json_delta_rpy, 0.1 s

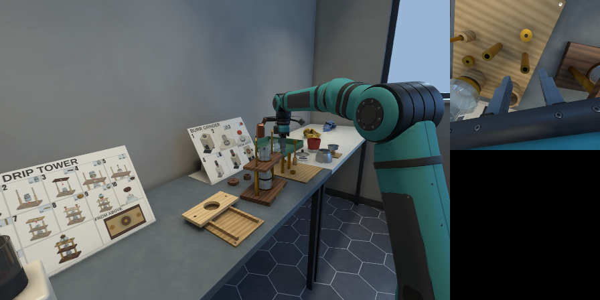R 578 -573 140, 0 0 -100, -41 91 0, 42. Camera 263 397 443, 54 -79 -29, -83 -55 -6

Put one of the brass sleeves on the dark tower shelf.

{"arm": {"position": {"x": 0.1, "y": -0.3, "z": -4.4}}}
